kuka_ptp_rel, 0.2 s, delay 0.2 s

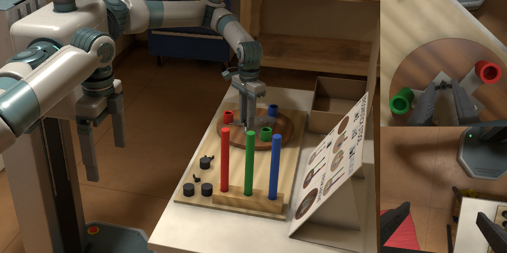R joints 100 81 -67 140 -63 109 -115, 331 -389 330, 0 0 -100, 2 100 0, 128. L joints 74 56 -86 116 78 -85 108, 526 304 72, 0 0 -100, -75 66 0, 31. Torso joints 662. Base. Camera 776 -1236 944, -25 83 -50, 96 27 -2

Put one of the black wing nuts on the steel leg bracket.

L: PTP_REL {A1 -0.44, A2 -0.10, A3 -0.15, A4 -0.21, A5 -0.43, A6 0.37, A7 -0.05}
L: GRIP(0.6)
